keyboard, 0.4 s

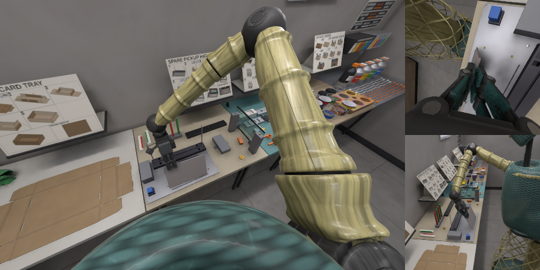R -158 614 343, 18 91 -37, -37 42 83, 5. Base. Head -11 48. Camera 761, 0 75 67, 100 0 0

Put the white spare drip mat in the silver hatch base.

> f9 s1 z41
